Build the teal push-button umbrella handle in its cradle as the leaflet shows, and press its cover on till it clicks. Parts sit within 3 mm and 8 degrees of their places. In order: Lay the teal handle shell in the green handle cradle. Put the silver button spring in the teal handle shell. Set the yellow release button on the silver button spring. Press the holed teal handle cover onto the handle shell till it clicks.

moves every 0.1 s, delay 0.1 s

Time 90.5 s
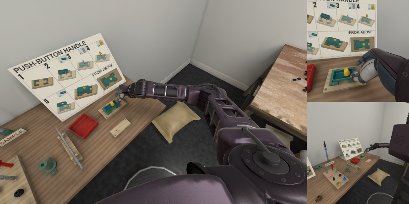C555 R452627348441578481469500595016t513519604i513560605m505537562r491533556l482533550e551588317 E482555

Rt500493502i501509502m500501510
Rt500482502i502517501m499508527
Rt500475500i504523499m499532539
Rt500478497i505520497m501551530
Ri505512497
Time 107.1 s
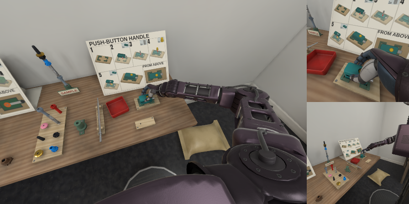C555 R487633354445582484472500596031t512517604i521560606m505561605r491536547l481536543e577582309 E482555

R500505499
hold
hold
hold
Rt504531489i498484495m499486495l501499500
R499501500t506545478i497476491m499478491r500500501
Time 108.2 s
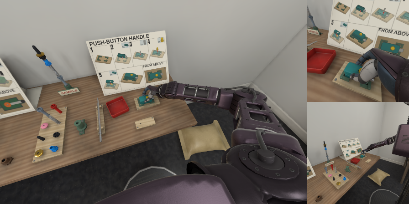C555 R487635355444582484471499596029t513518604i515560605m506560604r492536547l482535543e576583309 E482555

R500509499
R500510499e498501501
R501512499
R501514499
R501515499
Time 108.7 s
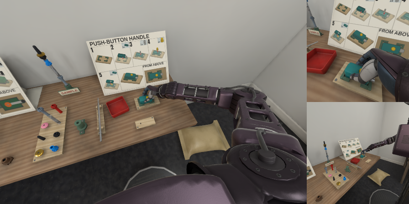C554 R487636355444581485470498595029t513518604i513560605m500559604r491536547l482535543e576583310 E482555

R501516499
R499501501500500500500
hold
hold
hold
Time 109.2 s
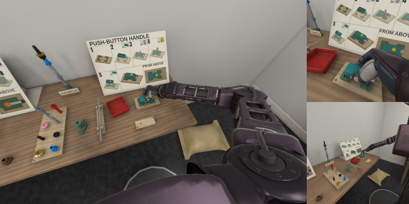C555 R487635355443581484469497595029t512517605i513559605m499558604r491536547l482535543e576582310 E482555

hold
hold
R500503501499502499500
R500503501498503498500
R501504501497504497500
R502504500497504498500
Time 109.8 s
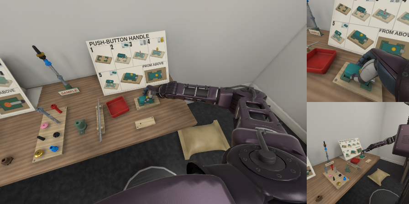C554 R487635355444581484470498595029t512517605i513559605m499559604r491536547l482535543e576582310 E482555

R502505500t506540482i504478493m505481492
R502505500499502499500t502515497i502493499m502494498
Rt500499500i499501500m499500500
Rt499497500i498503500m497502500
Rt499496499i498505500m497504500
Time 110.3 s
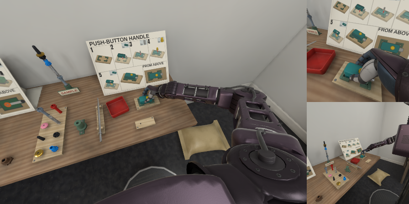C555 R487636355445582484472500596033t512515605i514561605m500560605r491536547l482535543e576583310 E482555

Rt500489499i501513500m500512500r500500501l500498502
Rt500491499i503509500m504511500r500498506l500499502
Rt501497500i504503500m504504500r500499506l500499504
R500500500i504498500m504499500r500499505l500499502
R500495500t500503500i503498500m503498500r500500505l501498503
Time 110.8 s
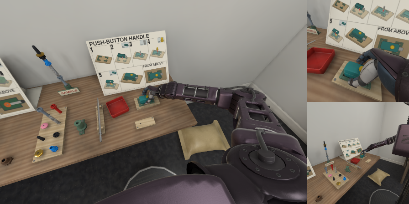C555 R487636355445582484473500596052t512506604i517571605m502571605r491534552l481534546e576583310 E482555

R501487500t500502500r500500506l501499503
R505476501i501500500m502500500r500500504l501500503
R510469502r501500500
R517464504r500500498
R521461506
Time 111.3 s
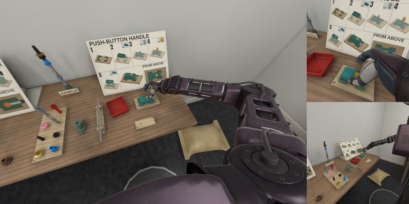C555 R491626356445582484473500596049t513509604i520569605m505570605r492534557l482533550e579578310 E482555

R521462506
R519467504
R516472504
R512478503
R506487502
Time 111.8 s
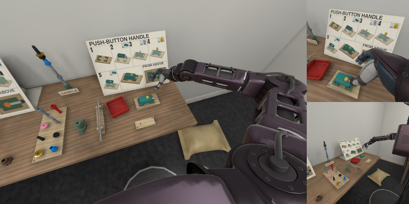C555 R501610359445582484473500596048t513509604i520569605m505570605r491534556l482533550e587567307 E482555

R502495500
hold
R499500499
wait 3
R499501499
hold
hold
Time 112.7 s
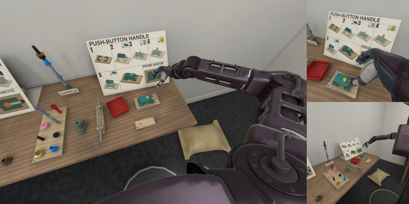C555 R502608359445582484473501596048t513509604i520569605m505570605r491534556l482533550e589565307 E482555

hold
hold
hold
hold
hold
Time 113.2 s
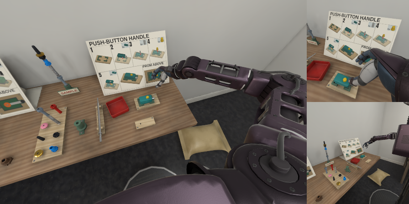C555 R502608359445582484473501596048t513509604i520569605m505570605r491534556l482533550e589565307 E482555

hold
hold
hold
hold
hold
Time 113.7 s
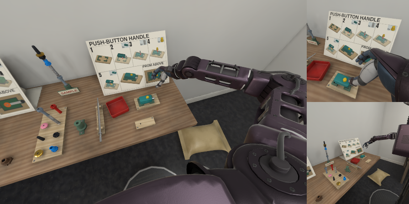C555 R502608359445582484473501596048t513509604i520569605m505570605r491534556l482533550e589565307 E482555

done
